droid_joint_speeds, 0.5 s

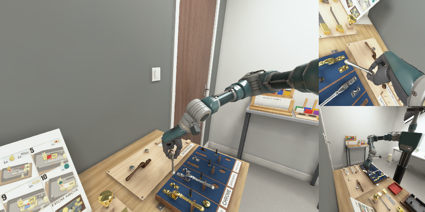R joints 66 60 -91 115 43 -53 48, 496 -167 102, -6 -6 -100, 93 35 -8, 1, tips 15 34 124, 17 56 125, 6 45 63, -10 42 56, -22 41 51. Torso joints 836. Base. Camera 302 313 484, 45 -84 -30, -88 -48 1

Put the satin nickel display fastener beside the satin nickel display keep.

[0.11, 0.26, -0.12, -0.06, 0.93, 0.33, -1.32, 1.00, 0.000, 0.000, 0.000, 0.000, 0.000, 0.000, 0.000, 0.000, 0.000, 0.000, 0.000, 0.000, 0.000, 0.000, 0.000, 0.000, 0.000, 0.000, 0.000]
